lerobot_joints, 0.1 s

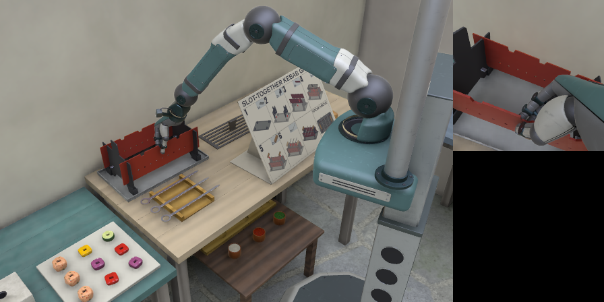R joints -6 56 86 10 43, 700 103 108, -6 41 -91, 85 -46 -26, 2, tips 15 36 124, 21 50 124, 4 55 124. Torso joints 719. Base. Camera -146 1130 1042, 40 -70 -59, -88 -48 -2
{"j1.pos": -6.1, "j2.pos": 56.3, "j3.pos": 85.8, "j4.pos": 10.0, "j5.pos": 42.9, "grip.pos": 2, "thumb_x.pos": 14.7, "thumb_y.pos": 36.1, "thumb_z.pos": 124.0, "index_x.pos": 21.4, "index_y.pos": 50.4, "index_z.pos": 123.9, "middle_x.pos": 3.6, "middle_y.pos": 54.9, "middle_z.pos": 124.3, "t1.pos": 718.5, "forward.pos": 0.0, "left.pos": 0.0, "turn_left.pos": 0.0}

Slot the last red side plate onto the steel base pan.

{"j1.pos": -6.1, "j2.pos": 56.4, "j3.pos": 85.7, "j4.pos": 10.1, "j5.pos": 43.0, "grip.pos": 13, "thumb_x.pos": 14.7, "thumb_y.pos": 29.6, "thumb_z.pos": 124.0, "index_x.pos": 21.3, "index_y.pos": 60.5, "index_z.pos": 124.3, "middle_x.pos": 3.6, "middle_y.pos": 62.5, "middle_z.pos": 124.8, "t1.pos": 718.5, "forward.pos": 0.0, "left.pos": 0.0, "turn_left.pos": 0.0}
